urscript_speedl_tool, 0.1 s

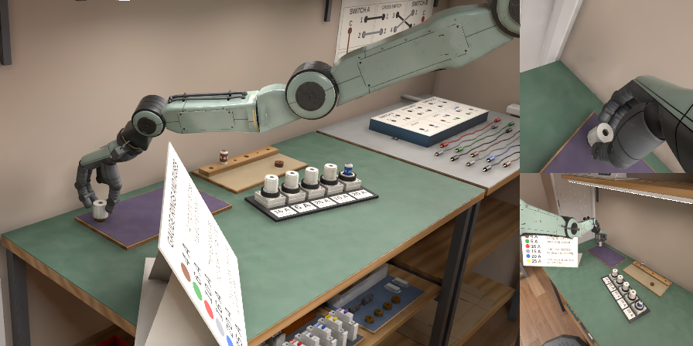R -309 669 1371, 0 100 0, -88 -1 48, 33, tips 20 30 149, 31 82 150, 8 82 150, -13 48 79. Base. Camera 723, 3 38 92, 100 -8 0

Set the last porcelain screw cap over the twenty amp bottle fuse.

speedl(in_tool([0.000, 0.000, 0.000, 0.00, 0.00, 0.00]), a=5)
rq_move(198)
set_thumb([0.001, 0.014, 0.000])
set_index([0.000, -0.022, 0.000])
set_middle([0.000, -0.020, 0.000])
set_ring([0.000, 0.000, 0.000])
set_base([0.000, 0.000, 0.00])
